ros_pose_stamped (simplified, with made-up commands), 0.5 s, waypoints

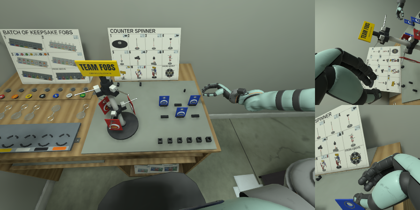R 483 -329 110, 20 89 -40, 97 -23 -2, 13, tips 13 26 104, 20 52 105, 5 52 105. L 332 364 312, 56 -20 -80, -30 85 -43, 14, tips 12 -26 105, 20 -53 106, 6 -53 105. Base. Head -10 48. Camera 108 -14 554, 60 -12 -79, -18 -98 1
right_pose: {position: {x: 0.4834, y: -0.3294, z: 0.1096}, orientation: {x: -0.662, y: -0.514, z: -0.422, w: 0.346}}
right_gripper: {position: 0.0134}
right_thumb: {thumb_x: 0.0128, thumb_y: 0.0262, thumb_z: 0.1042}
right_index: {index_x: 0.0202, index_y: 0.0522, index_z: 0.1049}
right_middle: {middle_x: 0.0049, middle_y: 0.0522, middle_z: 0.1054}
left_pose: {position: {x: 0.3317, y: 0.3643, z: 0.3115}, orientation: {x: -0.212, y: 0.926, z: -0.170, w: 0.264}}
left_gripper: {position: 0.0145}
left_thumb: {thumb_x: 0.0121, thumb_y: -0.0256, thumb_z: 0.1047}
left_index: {index_x: 0.0197, index_y: -0.0527, index_z: 0.1055}
left_middle: {middle_x: 0.0056, middle_y: -0.0527, middle_z: 0.1054}
base: {forward: 0.0000, left: 0.0000, turn_left: 0.000}
head: {pan: -0.181, tilt: 0.837}

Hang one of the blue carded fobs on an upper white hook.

right_pose: {position: {x: 0.4823, y: -0.3107, z: 0.0845}, orientation: {x: -0.669, y: -0.507, z: -0.424, w: 0.340}}
right_gripper: {position: 0.0135}
right_thumb: {thumb_x: 0.0129, thumb_y: 0.0260, thumb_z: 0.1042}
right_index: {index_x: 0.0202, index_y: 0.0519, index_z: 0.1049}
left_pose: {position: {x: 0.3322, y: 0.3643, z: 0.3113}, orientation: {x: -0.212, y: 0.925, z: -0.170, w: 0.264}}
left_thumb: {thumb_x: 0.0121, thumb_y: -0.0252, thumb_z: 0.1050}
left_index: {index_x: 0.0197, index_y: -0.0528, index_z: 0.1056}
left_middle: {middle_x: 0.0056, middle_y: -0.0529, middle_z: 0.1055}
